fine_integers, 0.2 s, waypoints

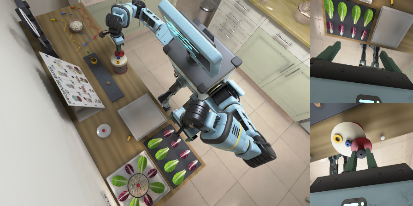R 353 -435 1018, 0 0 -100, -8 -100 0, 25. L 412 240 1183, 0 0 -100, 0 -100 0, 110. Base. Camera 641 256 1819, -30 -26 -92, -81 58 10
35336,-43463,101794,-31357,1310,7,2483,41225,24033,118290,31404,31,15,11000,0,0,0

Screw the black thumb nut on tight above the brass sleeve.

35365,-43376,101497,-30222,8462,-5,0,41251,24004,118294,31407,31,11,11000,3,1,0
